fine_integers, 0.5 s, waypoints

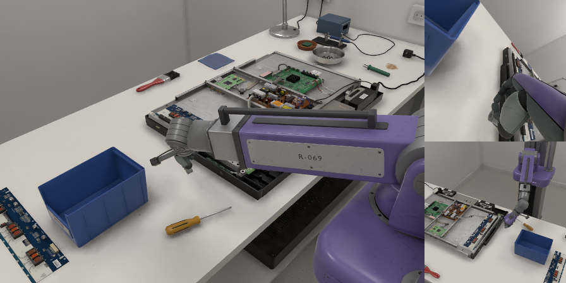R 619 77 862, -15 -21 -97, 91 -42 -5, 0, tips 17 39 104, 20 52 102, 7 33 72, -8 29 67, -16 31 59. Camera -45 626 1596, 57 -56 -59, -71 -70 -2
61858,7723,86212,25417,16351,-3630,0,1706,3945,10440,1991,5211,10190,679,3302,7229,-772,2906,6679,-1624,3072,5868

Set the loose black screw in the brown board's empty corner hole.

64659,9675,83204,25379,19367,-779,8,1751,4510,10036,1997,5078,10160,676,3309,7229,-796,2932,6528,-1631,3108,6013
